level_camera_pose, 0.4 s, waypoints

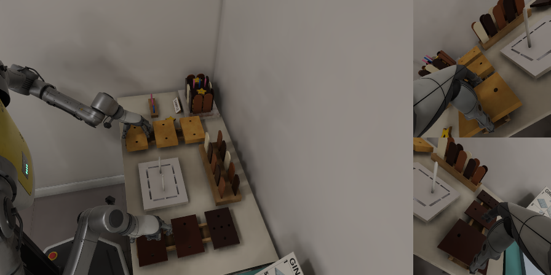R -121 1009 414, 0 100 0, 97 0 26, 104, tips 9 -10 133, 26 112 135, 6 113 135, -11 43 71. L -247 1051 901, 0 100 0, -97 0 -24, 92, tips 9 5 134, 25 -104 137, 6 -102 135, -11 -102 131. Base. Camera 1105, 6 75 65, 100 -8 0
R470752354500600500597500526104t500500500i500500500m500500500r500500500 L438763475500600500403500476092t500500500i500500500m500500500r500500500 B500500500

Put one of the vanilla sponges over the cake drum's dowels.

R470752354500600500596500526104i499500500 L444747468500600500403500475077t498489502i500504501m500505500r500501501
